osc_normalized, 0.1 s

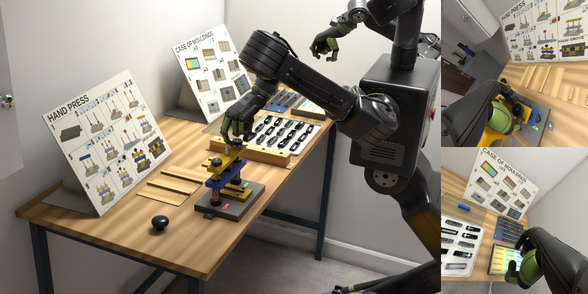R 344 -424 233, 0 1 -100, 94 -34 0, 15, tips 17 26 106, 17 68 108, 7 44 74, -10 40 66, -21 39 60. L 402 175 161, 1 0 -100, -59 -81 -1, 35, tips 15 -22 125, 23 -72 126, 6 -72 125, -10 -40 66, -22 -39 59. Base. Camera -175 1501 828, 39 -81 -43, -90 -44 2

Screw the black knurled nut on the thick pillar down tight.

[0.000, 0.000, 0.000, 0.000, 0.000, 0.000, 0.69, 0.000, 0.000, 0.000, 0.000, 0.000, 0.000, 0.000, 0.000, 0.000, 0.000, 0.000, 0.000, 0.000, 0.000, 0.000, 0.000, 0.000, 0.000, 0.000, 0.000, 0.000, 0.27, 0.000, 0.000, 0.000, 0.000, 0.000, 0.000, 0.000, 0.000, 0.000, 0.000, 0.000, 0.000, 0.000, 0.000, 0.000, 0.000, 0.000, 0.000]
